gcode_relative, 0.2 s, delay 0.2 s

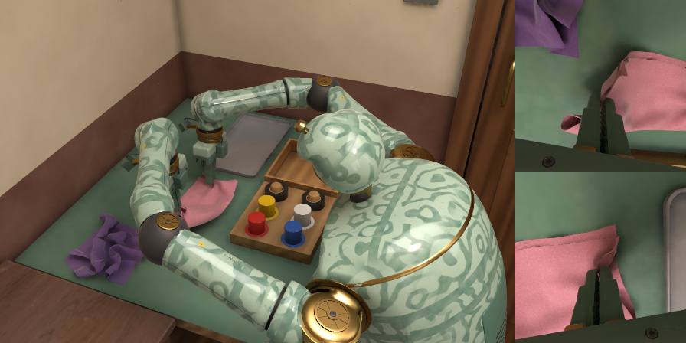R 668 -209 25, 0 12 -99, 12 -99 -12, 3. L 641 -16 87, 0 -14 -99, 11 -98 14, 3. Base. Camera -40 808 955, 39 -70 -59, -88 -47 -3

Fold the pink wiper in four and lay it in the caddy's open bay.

T1 G91 G1 X0.0 Y-0.3 Z0.1 A0.0 B0.0 C0.0 S23.7
T2 G91 G1 X0.0 Y0.0 Z0.0 A0.0 B0.0 C0.0 S6.4
